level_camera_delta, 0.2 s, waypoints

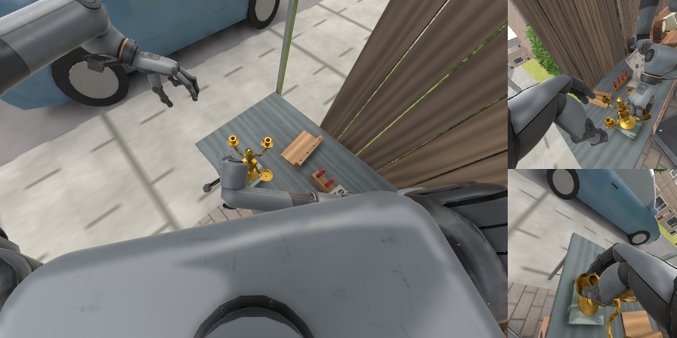R -104 625 269, 2 100 -1, -37 1 93, 20, tips 18 29 123, 25 65 124, 6 66 124, -14 42 57. L -223 387 410, 24 95 -21, -96 20 -19, 67, tips 17 -5 124, 27 -88 125, 6 -88 125, -13 -41 67. Base. Head -11 66. Camera 834, 0 91 41, 100 0 0

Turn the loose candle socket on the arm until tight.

R501500501503536499485t500509497i500495499m500495498r500500500 L501500501500500500501t500500500i500500500m500500500r500500500 B500500500
